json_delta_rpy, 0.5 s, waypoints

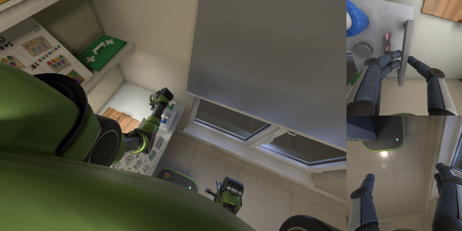R 153 -219 118, 11 0 -99, 99 0 11, 126, tips 0 -75 146, 12 74 147, -12 74 147. L 526 381 146, 0 12 -99, -7 99 12, 10, tips 0 14 145, 12 -13 147, -12 -14 146. Base. Head 25 62. Camera 90 28 1041, 42 20 -88, 42 -91 0

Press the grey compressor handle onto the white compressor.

{"right": {"position": {"x": 0.0, "y": 0.1, "z": 0.0}, "rotation": {"roll": 0.0, "pitch": -0.1, "yaw": 0.0}, "index": {"index_x": 0.0, "index_y": -0.1, "index_z": 0.0}, "middle": {"middle_x": 0.0, "middle_y": -0.1, "middle_z": 0.0}}, "left": {"position": {"x": -0.2, "y": -0.1, "z": -6.3}, "grip": 0.00, "thumb": {"thumb_x": 0.0, "thumb_y": -25.5, "thumb_z": -14.1}, "index": {"index_x": 0.0, "index_y": 22.2, "index_z": -11.2}, "middle": {"middle_x": 0.0, "middle_y": 20.1, "middle_z": -7.9}}, "head": {"pan": 0.1, "tilt": 0.0}}
